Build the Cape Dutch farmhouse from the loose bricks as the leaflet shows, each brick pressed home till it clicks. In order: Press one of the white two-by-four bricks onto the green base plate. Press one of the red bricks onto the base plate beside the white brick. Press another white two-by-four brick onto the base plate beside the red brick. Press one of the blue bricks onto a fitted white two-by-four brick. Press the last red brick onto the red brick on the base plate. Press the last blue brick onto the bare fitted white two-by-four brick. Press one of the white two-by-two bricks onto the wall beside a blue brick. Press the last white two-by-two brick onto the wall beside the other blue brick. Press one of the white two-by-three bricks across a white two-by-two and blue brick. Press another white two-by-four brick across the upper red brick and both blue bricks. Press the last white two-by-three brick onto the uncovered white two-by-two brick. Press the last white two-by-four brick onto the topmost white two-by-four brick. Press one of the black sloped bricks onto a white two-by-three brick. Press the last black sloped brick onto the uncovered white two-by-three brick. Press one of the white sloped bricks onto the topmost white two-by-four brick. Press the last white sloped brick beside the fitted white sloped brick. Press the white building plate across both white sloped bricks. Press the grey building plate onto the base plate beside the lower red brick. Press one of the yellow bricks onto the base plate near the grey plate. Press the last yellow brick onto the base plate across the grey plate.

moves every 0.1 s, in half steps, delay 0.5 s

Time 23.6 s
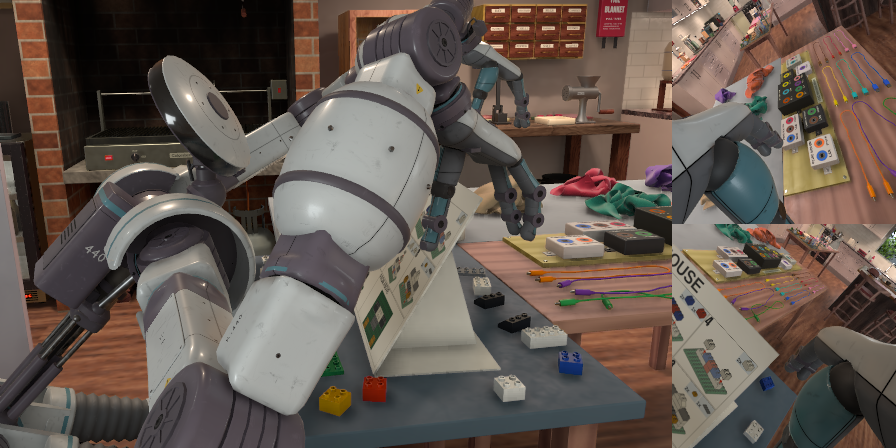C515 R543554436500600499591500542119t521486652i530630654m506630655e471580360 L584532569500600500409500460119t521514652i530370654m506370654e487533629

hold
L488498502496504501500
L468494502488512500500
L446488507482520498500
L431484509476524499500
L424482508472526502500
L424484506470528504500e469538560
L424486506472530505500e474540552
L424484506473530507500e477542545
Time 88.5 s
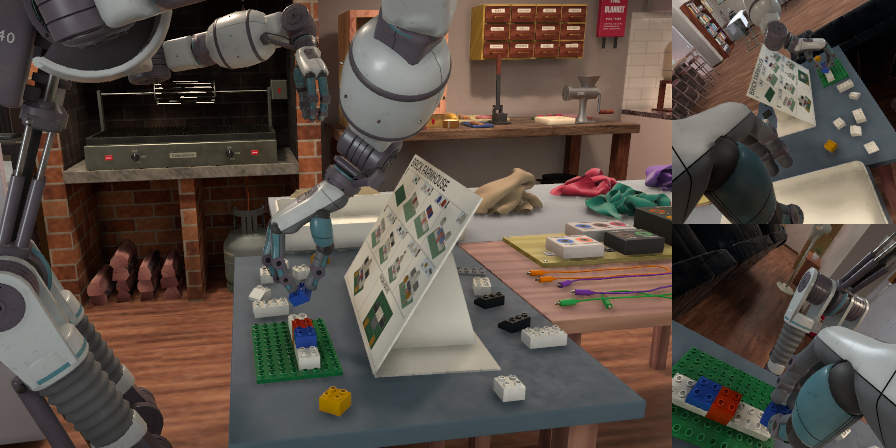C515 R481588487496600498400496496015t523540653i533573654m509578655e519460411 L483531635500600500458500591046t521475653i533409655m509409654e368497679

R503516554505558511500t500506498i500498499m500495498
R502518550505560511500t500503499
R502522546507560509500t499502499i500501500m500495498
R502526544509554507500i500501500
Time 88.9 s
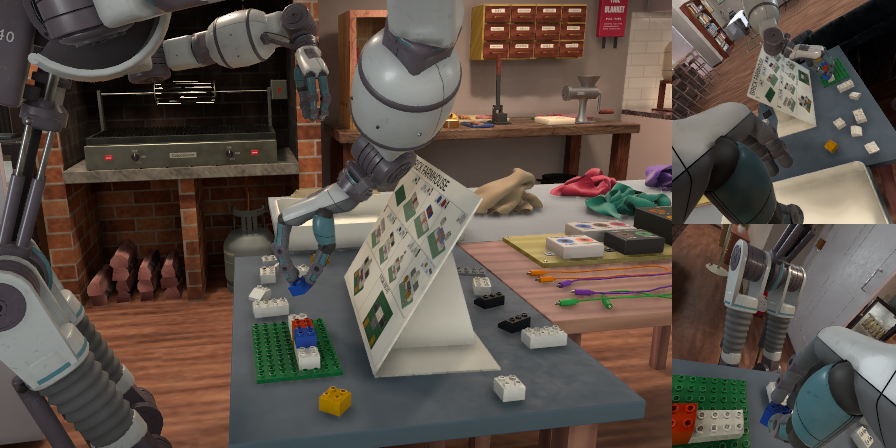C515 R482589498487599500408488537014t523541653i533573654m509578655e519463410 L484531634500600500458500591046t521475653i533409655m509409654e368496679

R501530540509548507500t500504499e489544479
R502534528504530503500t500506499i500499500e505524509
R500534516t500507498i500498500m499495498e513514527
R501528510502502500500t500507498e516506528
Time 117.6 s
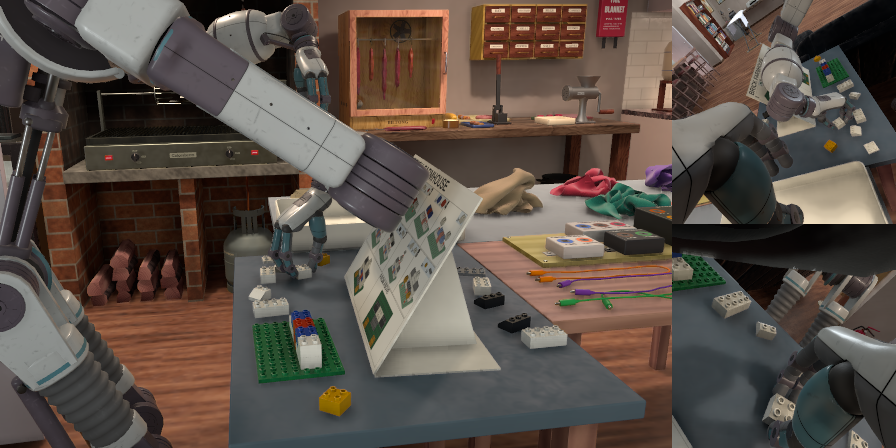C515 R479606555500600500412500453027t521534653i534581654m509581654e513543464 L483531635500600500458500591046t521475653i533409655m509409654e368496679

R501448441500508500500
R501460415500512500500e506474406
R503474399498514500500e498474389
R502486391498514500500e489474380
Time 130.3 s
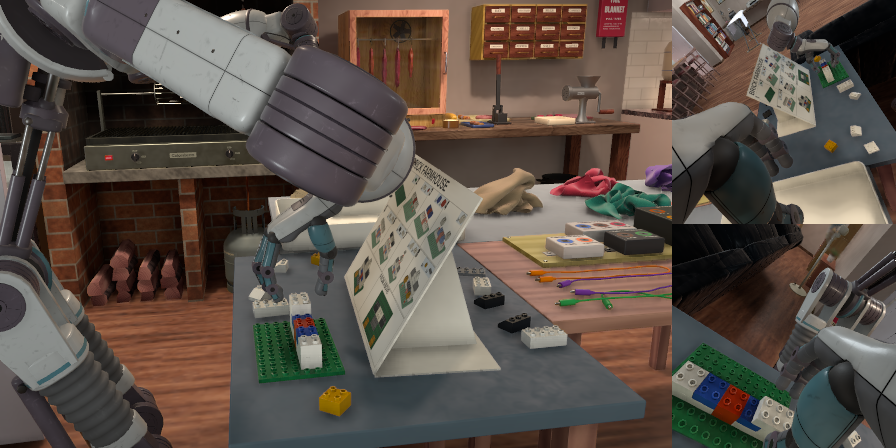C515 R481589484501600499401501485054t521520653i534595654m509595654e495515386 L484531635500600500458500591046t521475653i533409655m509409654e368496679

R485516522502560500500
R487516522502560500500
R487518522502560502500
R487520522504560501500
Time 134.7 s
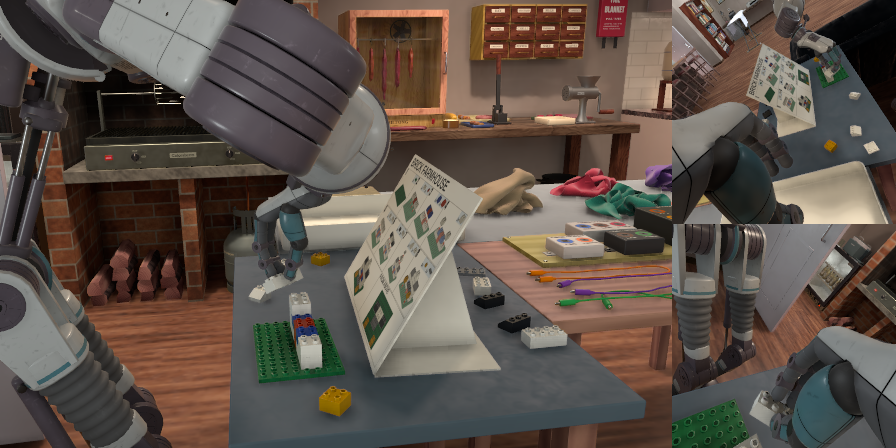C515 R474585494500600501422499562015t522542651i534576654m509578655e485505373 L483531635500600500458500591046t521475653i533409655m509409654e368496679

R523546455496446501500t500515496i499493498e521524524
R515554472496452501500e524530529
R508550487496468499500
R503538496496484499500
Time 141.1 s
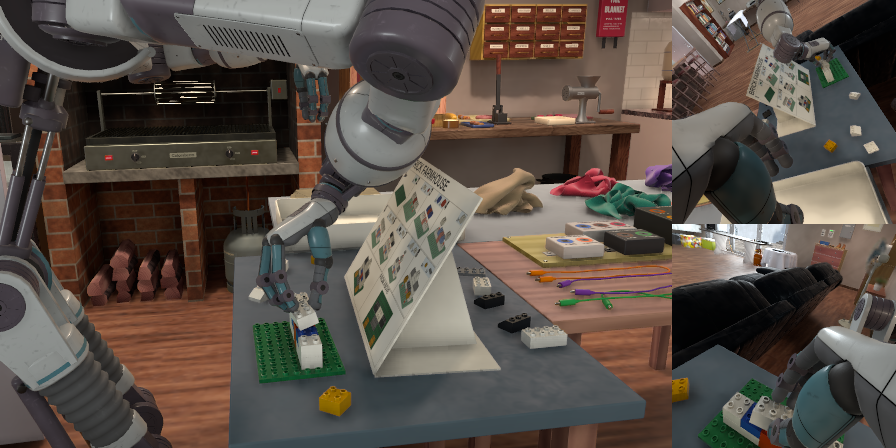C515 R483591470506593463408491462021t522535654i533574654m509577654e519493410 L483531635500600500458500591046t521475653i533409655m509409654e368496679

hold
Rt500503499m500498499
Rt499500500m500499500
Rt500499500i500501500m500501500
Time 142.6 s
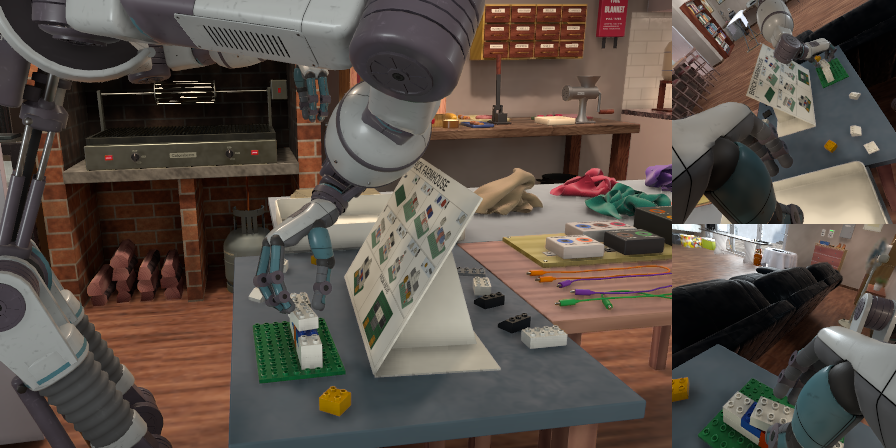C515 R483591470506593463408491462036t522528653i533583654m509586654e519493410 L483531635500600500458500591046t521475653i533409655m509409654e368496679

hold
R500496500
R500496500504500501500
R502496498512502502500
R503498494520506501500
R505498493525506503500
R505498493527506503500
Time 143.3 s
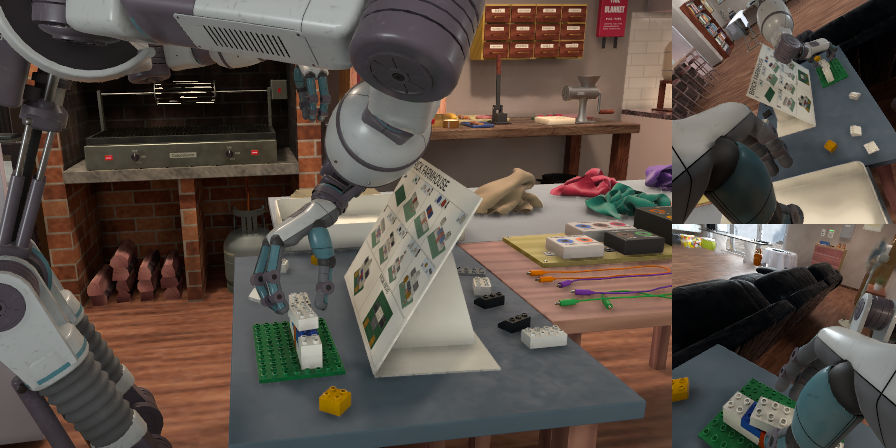C515 R483591470506593463408491462046t522525653i534591655m509591654e519493410 L483531635500600500458500591046t521475653i533409655m509409654e368496679

R505500493529506504500
R505502491529508504500e454484435
R505506491529508504500
R503506494522506501500
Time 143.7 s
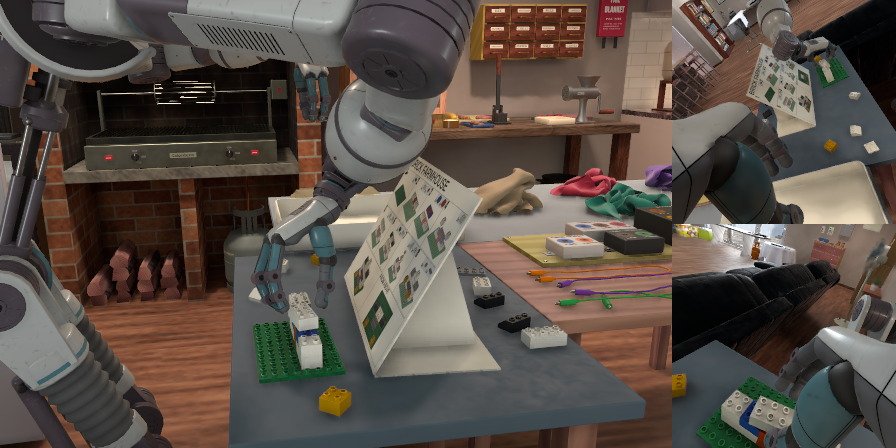C515 R483590470505595470407493463046t522525653i534591655m509591654e516492404 L484531635500600500458500591046t521475653i533409655m509409654e368496679

R502504498512502500500
hold
hold
hold
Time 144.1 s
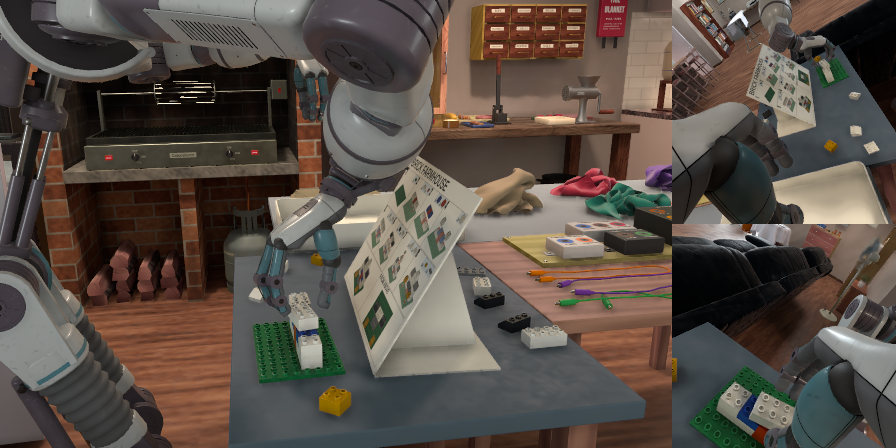C515 R484591469501599489406497467046t522525653i534591655m509591654e507489391 L483531635500600500458500591046t521475653i533409655m509409654e368496679

hold
R500500498
hold
hold
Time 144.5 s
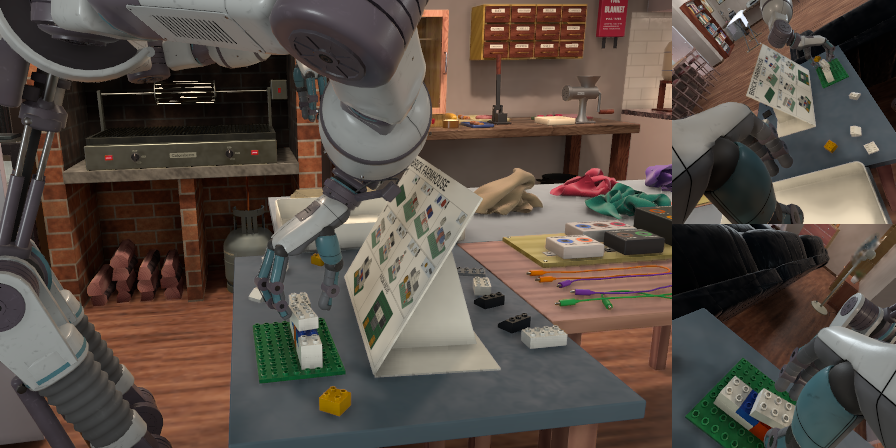C515 R484591469500600500405500469046t522525653i534591655m509591654e502488385 L483531635500600500458500591046t521475653i533409655m509409654e368496679

R496508499500496500500
R492514497500492500500
R494514499
R498510500
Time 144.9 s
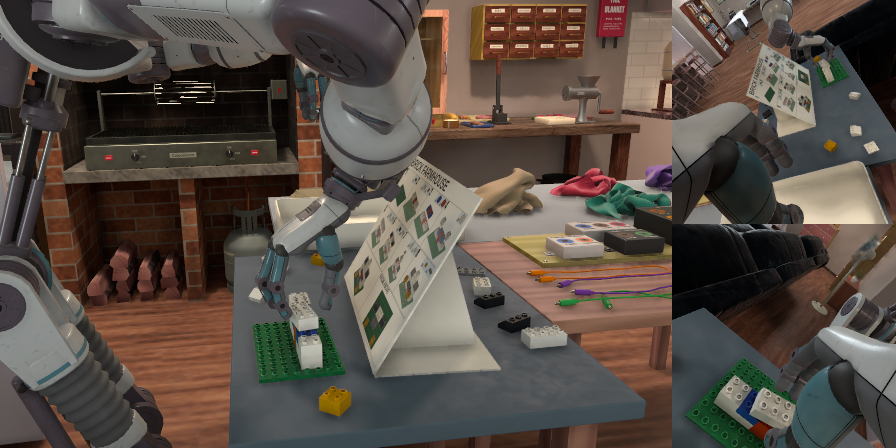C515 R484591469500600499405500469046t522525653i534591655m509591654e502488385 L483531635500600500458500591046t521475653i533409655m509409654e368496679

hold
hold
R500500500
hold
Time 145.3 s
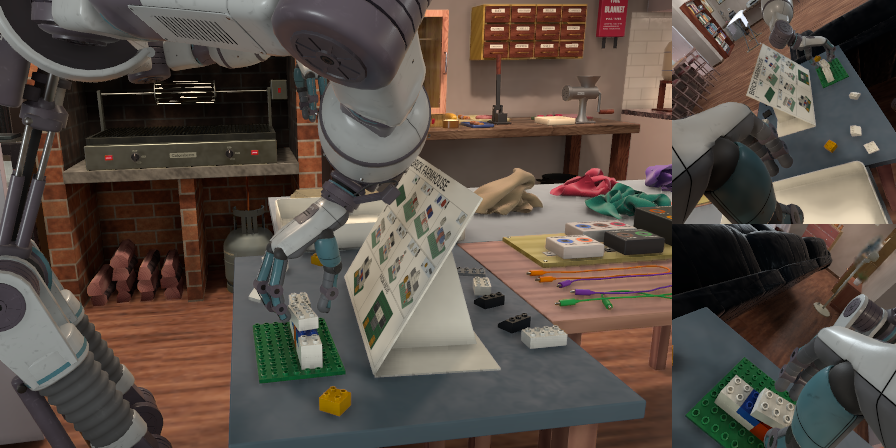C515 R483593469500600499406499466046t522525653i534591655m509591654e502489385 L483531635500600500458500591046t521475653i533409655m509409654e368496679

Rt500502500i500497500m500499500
Rt500505500i500493500m500495500
Rt500509500i500490500m500492500
Rt499511500i500489499m500489500
Rt499511500i500493499m500489500
Rt500498500i500499500m500495500
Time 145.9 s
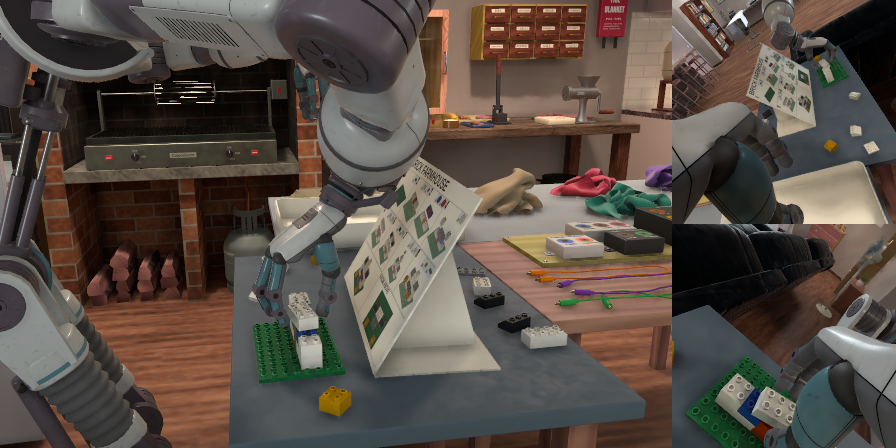C515 R483594469500600499406500466046t522525653i534591655m509591654e503489386 L483531635500600500458500591046t521475653i533409655m509409654e368496679

Rt501509497i499494498m499497498
Rt502521494i498489497m499492496
Rt503531490i498486496m499489495
Ri498486496
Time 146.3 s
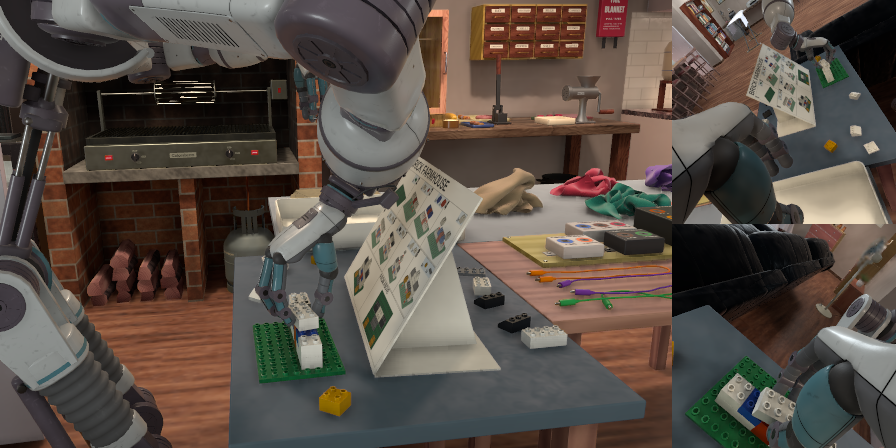C515 R483594469500600499406500466028t521533654i534581655m509582655e503489386 L483531635500600500458500591046t521475653i533409655m509409654e368496679

R500496502502508500500i498484496m499487495
R502494504502516500500i498484495
R502494502500522500500
R502496502500522500500
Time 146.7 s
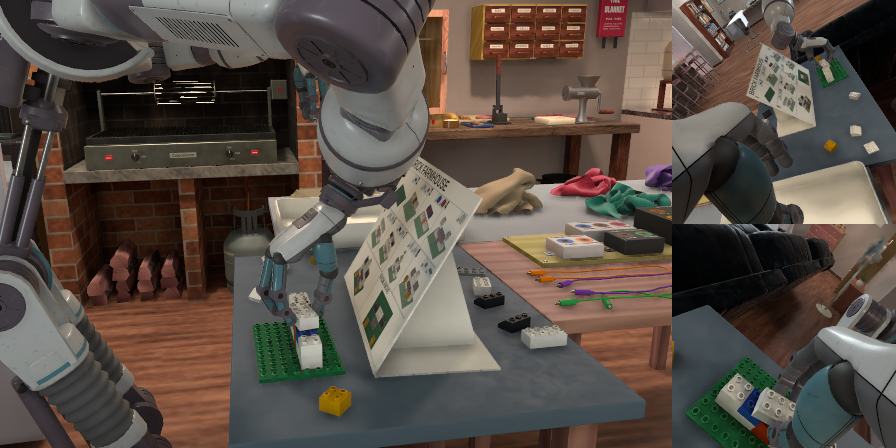C515 R483594469500600499406500466026t521534653i534580654m509581654e503489386 L483531635500600500458500591046t521475653i533409655m509409654e368496679

R502498502500514500500
hold
hold
hold
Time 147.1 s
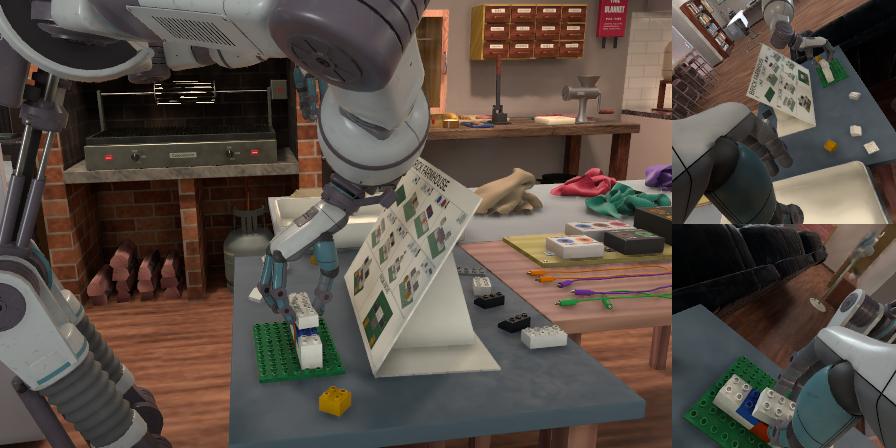C515 R483593469500600500404500473025t521534653i534580655m509581654e501489384 L483531635500600500458500591046t521475653i533409655m509409654e368496679

hold
R498502502498504500500
R499506504496508501500
hold
R500506500
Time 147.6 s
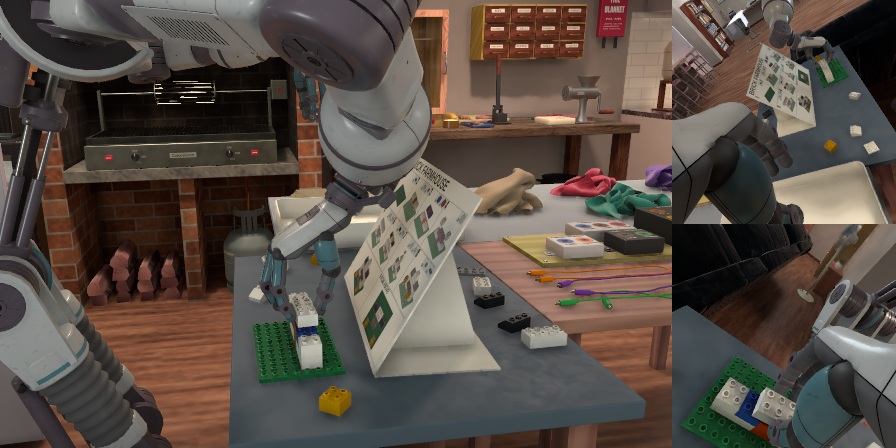C515 R484593470500600500402500481025t521534653i534580655m509581654e500489382 L483531635500600500458500591046t521475653i533409655m509409654e368496679

R500510500
R500516500
R500524500
R500536498e512506515
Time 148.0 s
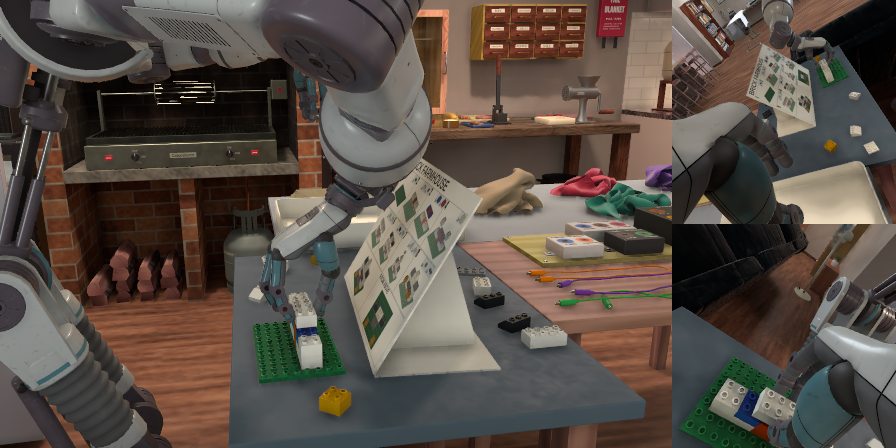C515 R483594470500600498401499484025t521534653i534580655m509581654e500489383 L483531635500600500458500591046t521475653i533409655m509409654e368496679

R502532498e509506511
R502530498
hold
hold
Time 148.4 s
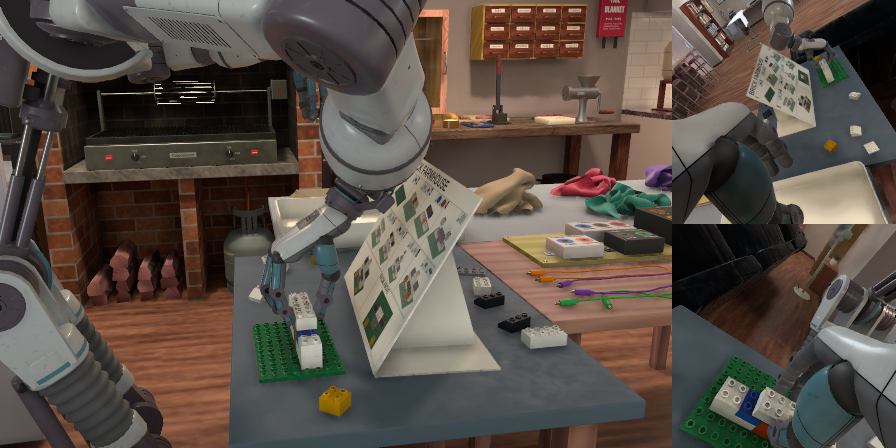C515 R483595470500600498401500484025t521534653i534580655m509581654e500490383 L483531635500600500458500591046t521475653i533409655m509409654e368496679

R502514500t502522494i498489497m500491497
R500504500t501508498i499496499m500497499
R500502500t500499500i500500499m500500499
Ri500501500m499500500
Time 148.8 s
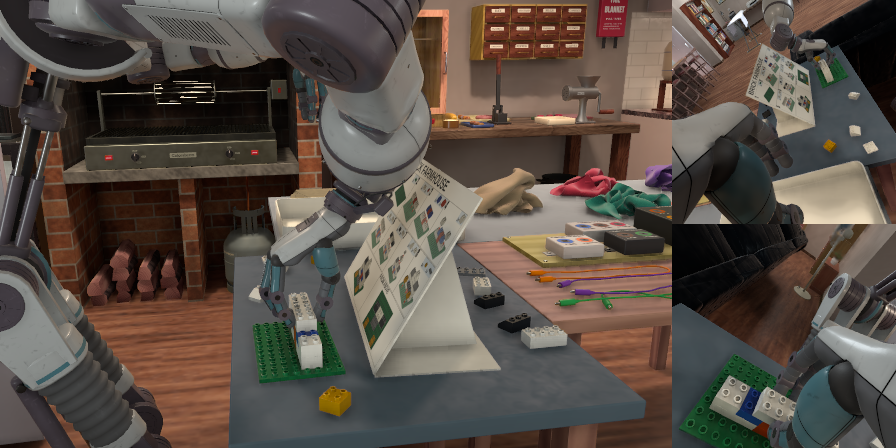C515 R483596470500600498401500484025t521533653i534578654m509579653e501489384 L483531635500600500458500591046t521475653i533409655m509409654e368496679

R500502500m500501500
R500500500t500499500i500501500
R500494500t500498500i500502500m500503500
R500488500t500493500i500509500m500508500
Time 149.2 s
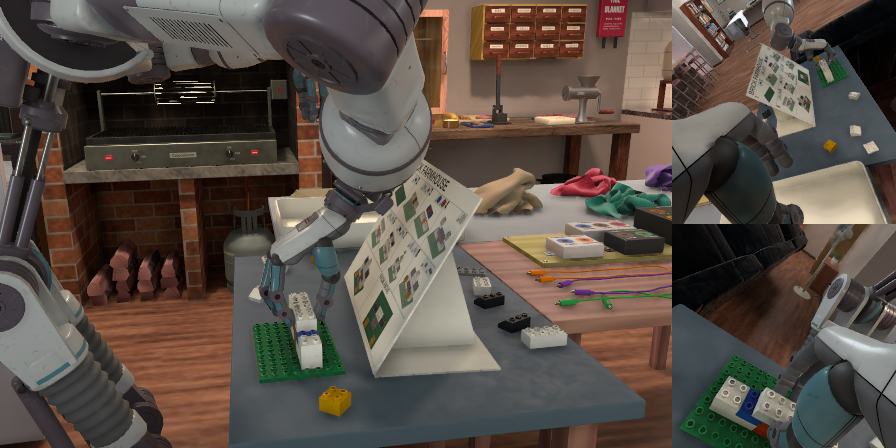C515 R483596470500600498401500484027t521532653i534579654m509580653e501490384 L483531635500600500458500591046t521475653i533409655m509409654e368496679

R500472500t500489500i500512500m500511500
R500454500i500513500m500511501
R500432500m500508501
R500414500m500504501e483468480
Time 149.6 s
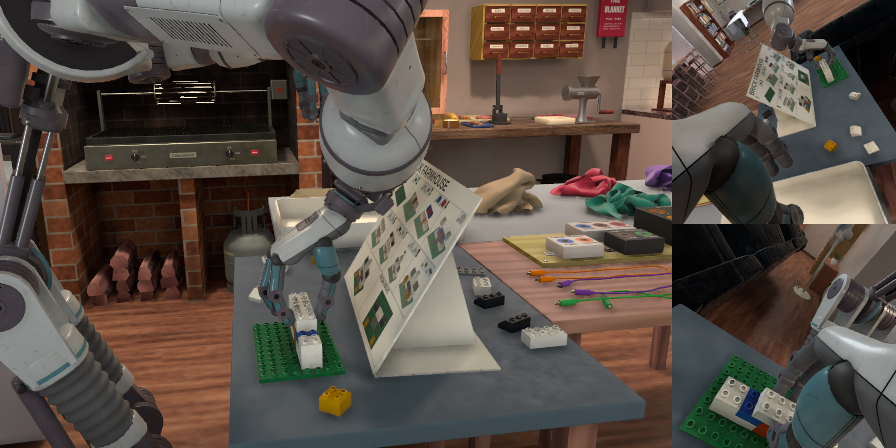C515 R483596470500600498401500484030t521531653i534581654m509582653e501490383 L483531635500600500458500591046t521475653i533409655m509409654e368496679

R498400500
R502392500
R504388501
R509390507
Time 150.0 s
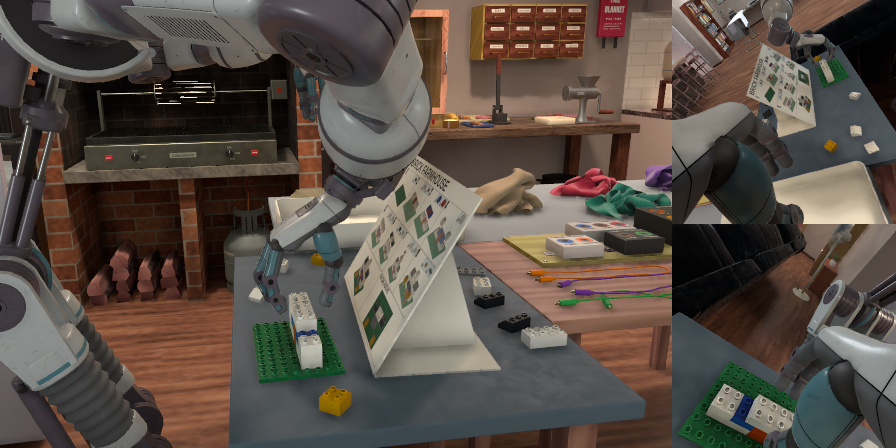C515 R483588470500600498401500484053t521521653i534594654m509593654e499488382 L484531635500600500458500591046t521475653i533409655m509409654e368496679

R525396519498500502500e511468511
R544408531
R564428546
R580450558500502500500
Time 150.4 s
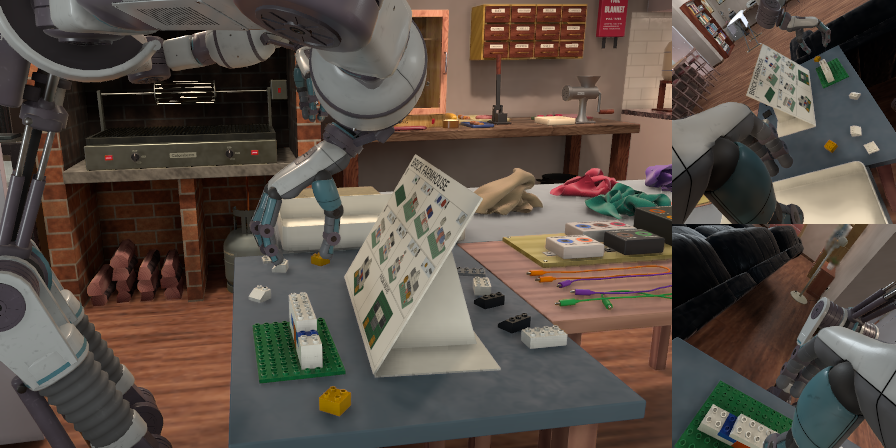C515 R483567470500600499401500484056t521519653i534596654m509596655e495482377 L483531635500600500458500591046t521475653i533409655m509409654e368496679

R589466563500506500500e556480561
R593472563500512500500e552480562
R593478563500514500500e548482560
R592482561502514500500e544488561
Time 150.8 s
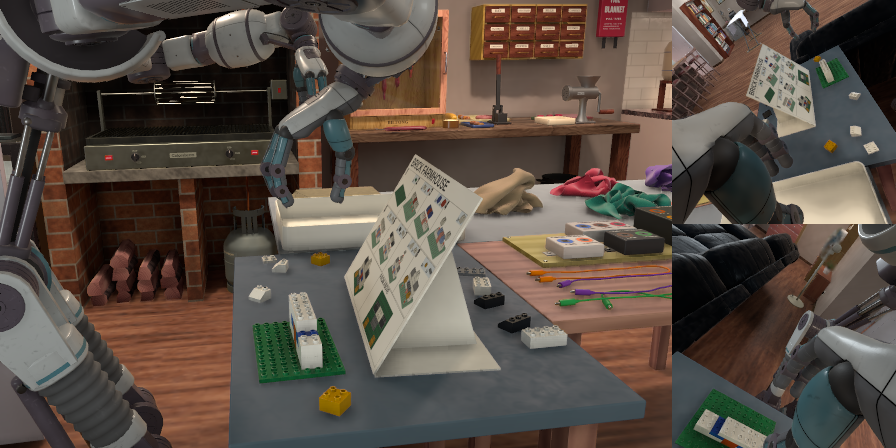C515 R489546474500600498401499484056t521519653i534596654m509596655e495475377 L483531635500600500458500591046t521475653i533409655m509409654e368496679

R594484561502512498500e542490561
R594488561502512498500e540492561
R596488560502514498500e538492564
R596486560502514498500e537492566
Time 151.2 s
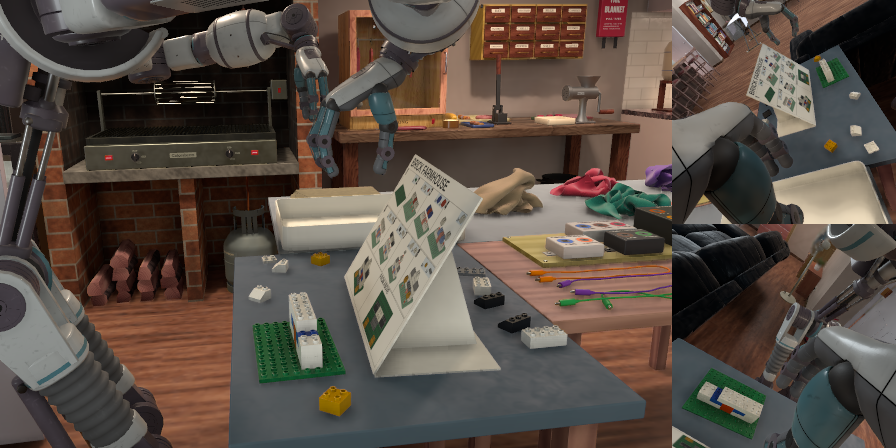C515 R508539487499600498401499490056t521519653i534596654m509596655e506471389 L484531635500600500458500591046t521475653i533409655m509409654e368496679

R596490560502514498500e535494570
R595498563501512496500e536498576
R595506563501512496500e534502578
R591520563500514498500e532510581
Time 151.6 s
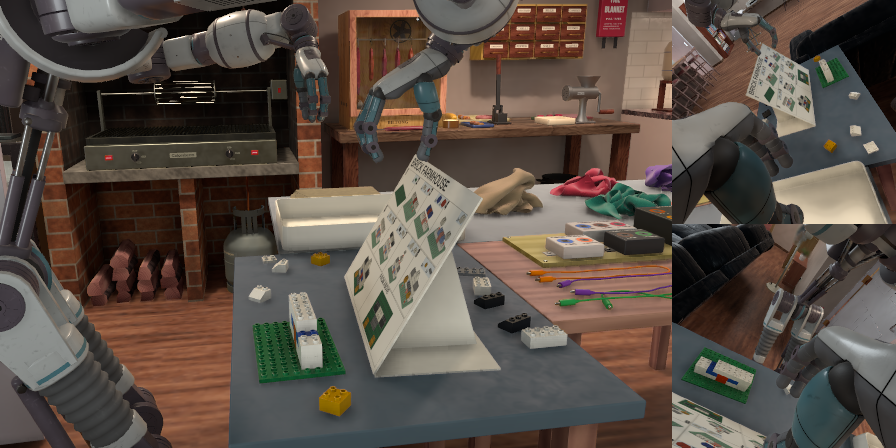C515 R527536499498600499400498499056t521519653i534596654m509596655e515469402 L483531635500600500458500591046t521475653i533409655m509409654e368496679

R587534564502512498500e529516583
R580548560501508496500e527522587
R565572550e522532578
R549592538e516544566
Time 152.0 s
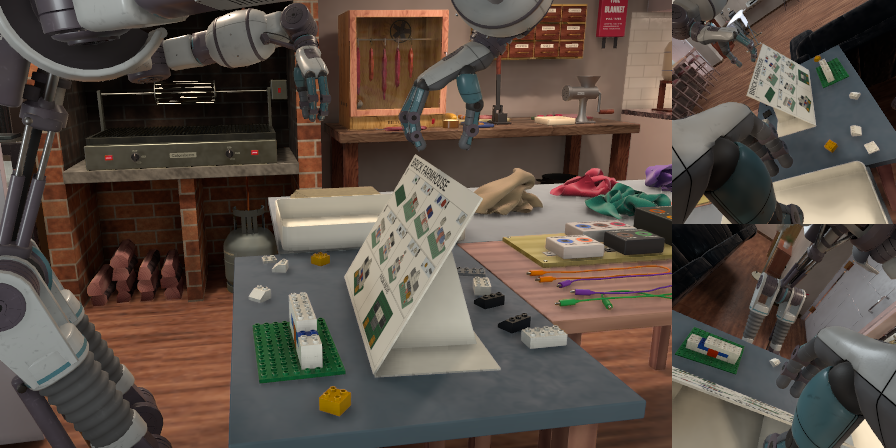C515 R547533512499600500400499508056t521519653i534596654m509596655e523468417 L483531635500600500458500591046t521475653i533409655m509409654e368496679

R531606524e510550549
R518610514e504550534
R506618503e501554522
R502618500e500556518
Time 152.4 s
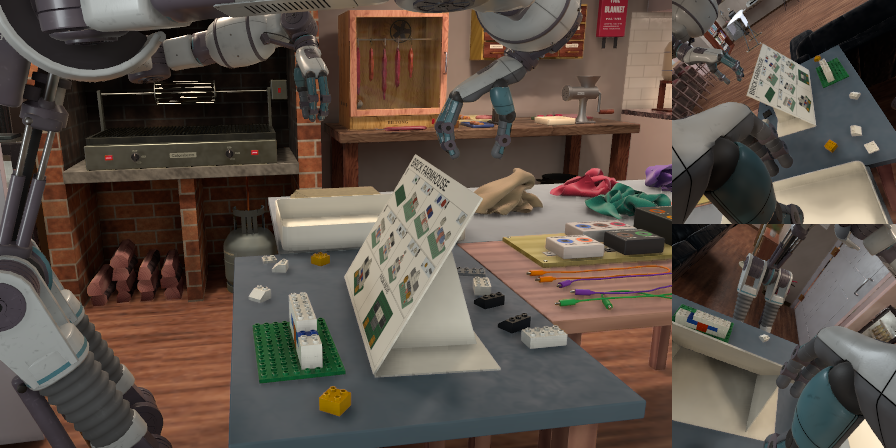C515 R564541524499600500401499516056t521519653i534596654m509596655e529471434 L484531635500600500458500591046t521475653i533409655m509409654e368496679

R500614498e498554518
R498614500e497554521
R500602500e495550523
R498592498e495548523
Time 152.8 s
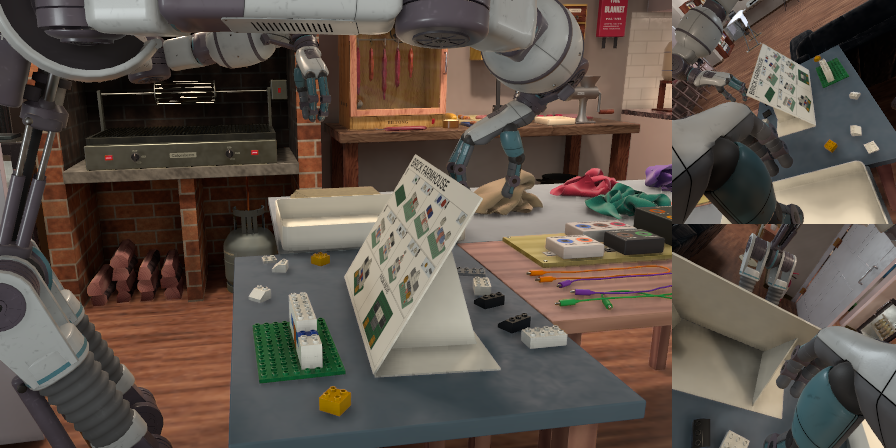C515 R570562529499600500401499516056t521519653i534596654m509596655e532481446 L484531635500600500458500591046t521475653i533409655m509409654e368496679

R500570500e494538519
R498552500e496528515
R498530500e499516506
R500510500e500504502
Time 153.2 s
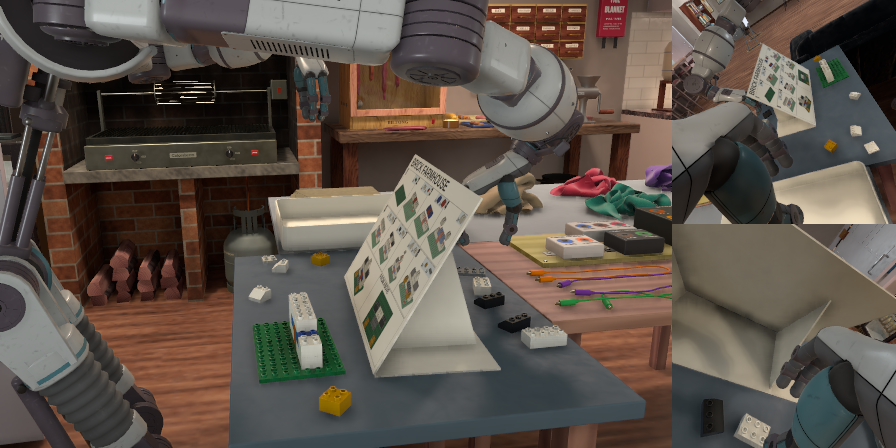C515 R570583529500600500401500516056t521519653i534596654m509596655e531492451 L484531635500600500458500591046t521475653i533409655m509409654e368496679

hold
hold
hold
hold
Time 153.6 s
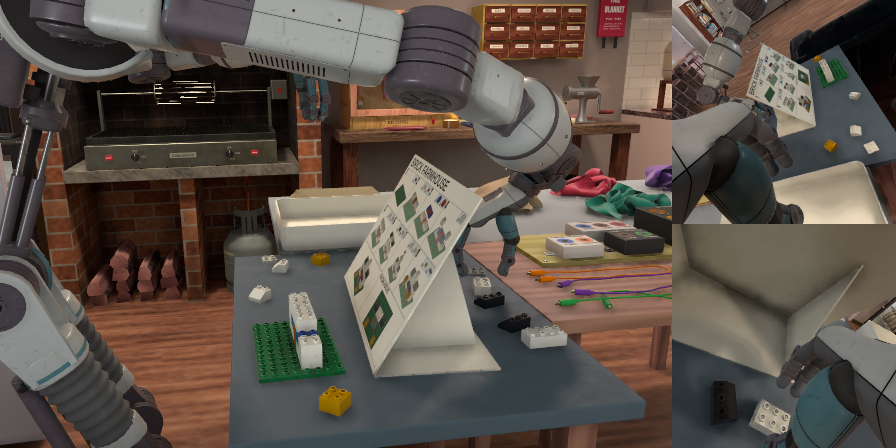C515 R570599529500600500401500516056t521519653i534596654m509596655e530501455 L484531635500600500458500591046t521475653i533409655m509409654e368496679

hold
R500516502500498500500t500503501i500499501m500498500
R500530502500496500500t500506501i500496501m500495500
R500534502500496500500t500509500i500492500m500491500
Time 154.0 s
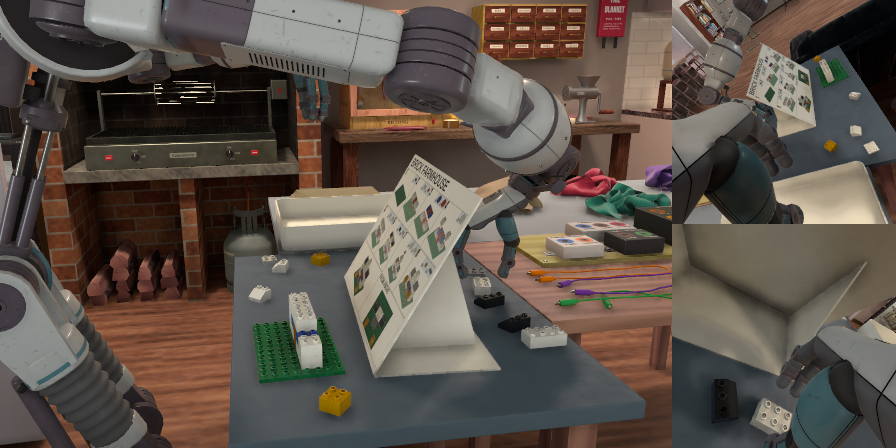C515 R570600529500600500401500516056t521519653i534596654m509596655e530501455 L483531635500600500458500591046t521475653i533409655m509409654e368496679

R502524502500498500500t500511500i500489500m500490500
Rt500511500i500489500m500489500
R498506500t500510500i500489500m500489500
Rt500510500i500494500m500495500
Rt500501499i500499499m500499499
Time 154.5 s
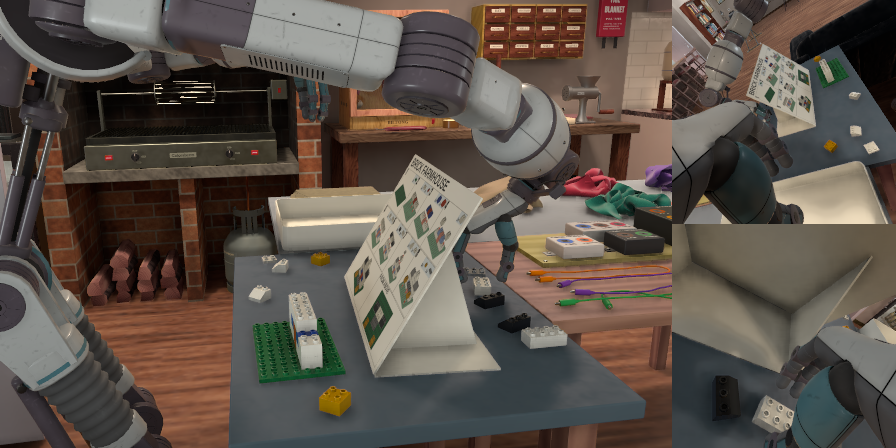C515 R570603529500600500401500514053t521522654i534595655m509594655e530503457 L483531635500600500458500591046t521475653i533409655m509409654e368496679

Rt501511496i499495498m500496497
Rt503522493i498489497m499489496
R500500500t503529490i498486496m499486495
Ri498486496
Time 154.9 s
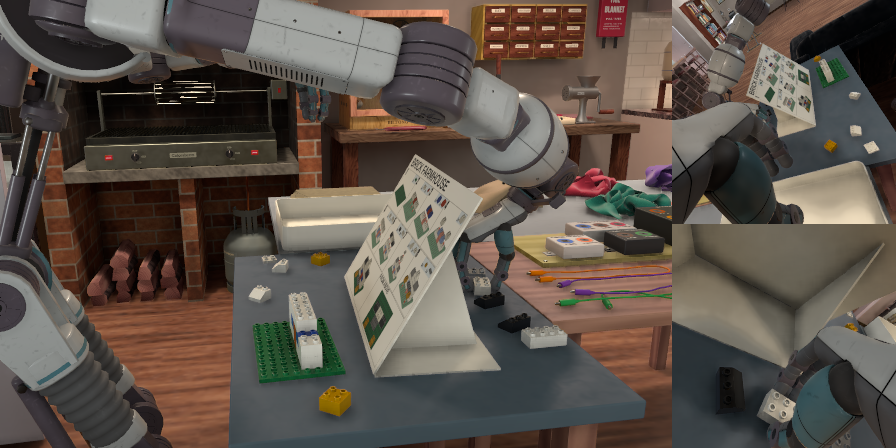C515 R570606529500600500401500514029t521533654i534583655m509582655e529505459 L484531635500600500458500591046t521475653i533409655m509409654e368496679

R500496500t503528491i498485496m499486495
R500478500
R500458500e506472487
R500430500e507456479
